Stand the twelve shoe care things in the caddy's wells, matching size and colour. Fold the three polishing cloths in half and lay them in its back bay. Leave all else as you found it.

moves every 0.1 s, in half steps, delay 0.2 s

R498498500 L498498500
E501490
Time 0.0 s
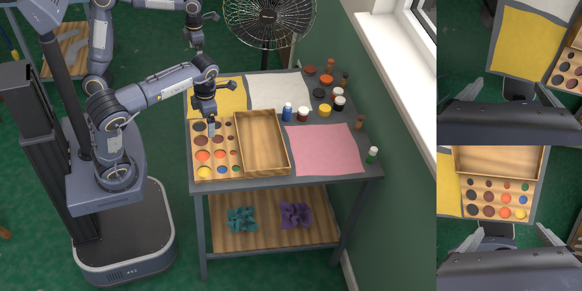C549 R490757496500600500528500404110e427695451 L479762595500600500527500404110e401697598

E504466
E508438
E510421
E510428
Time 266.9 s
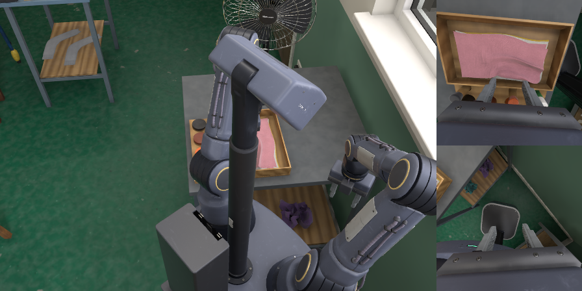C549 R591760421500600500583500445055e590653359 L529786508500600500509500400055e513660471

hold
hold
R500498497502500501540 L504482493500496500540
R500498497502500501540 L510462488500492500540
R498500496500500500540 L518442479501486498540
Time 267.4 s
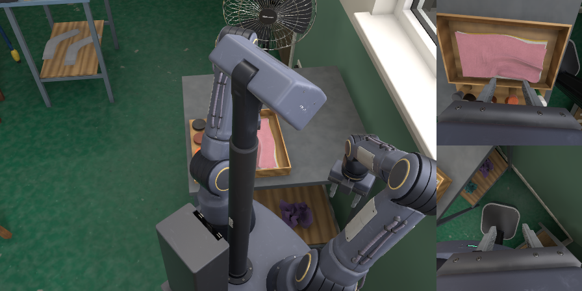C549 R591760421500600500584500445055e590653359 L529785508500600500509500400055e512660470

R500500497500500500540 L525430471501482498540
R500498497500500500540 L532434462500478500533
R498498499501500498533 L542442454499472502500
L548450446500470500500
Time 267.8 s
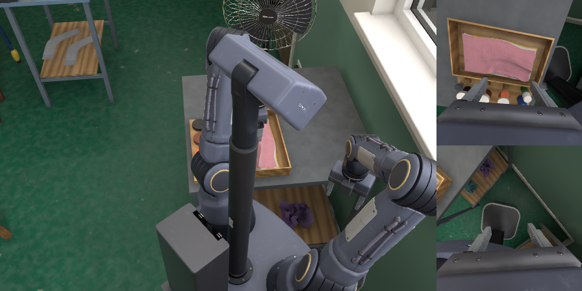C549 R591760421499600500583500445085e591653359 L533772503500600501520501402099e507654461

R500500497500500500500 L552454439500468500500
L553458435498466499500
L553458435498466499500
L548462441500470500500
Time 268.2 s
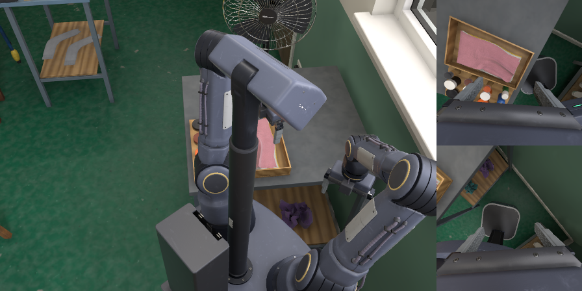C549 R591760421500600500584500445110e590653359 L544762492500600501542501409110e501651452

L543466450500474500500e502496476
L534474460498480499500
R498498499 L523482470498486499500
L510490485
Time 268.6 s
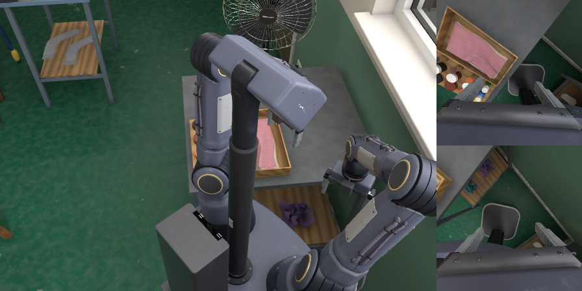C549 R591760421500600500583500445110e590653359 L554753479500600501561500421110e499649446

L502496494500498500500
hold
hold
hold
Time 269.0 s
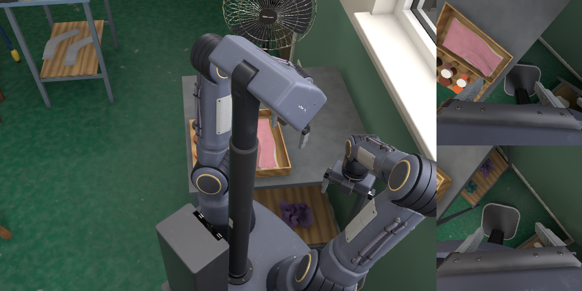C549 R591760421500600500584500445110e590653359 L556752477500600500564500423110e499649445

hold
R498500499
L498500499
hold
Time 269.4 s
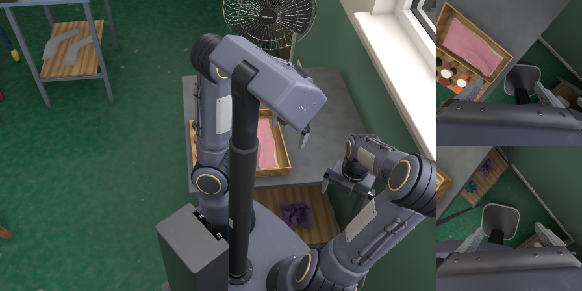C549 R591760421500600500583500445110e590653359 L556752477500600500564500423110e499649445

hold
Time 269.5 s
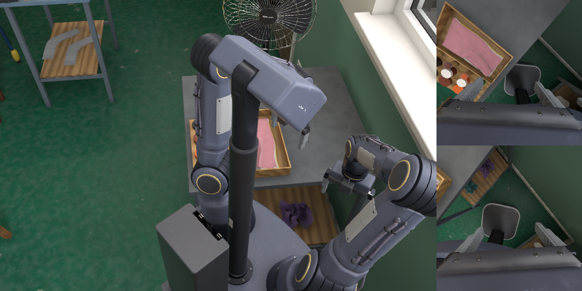C549 R591760421500600500583500445110e590653359 L556752477500600500564500423110e499649445

hold
hold
hold
hold
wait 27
done
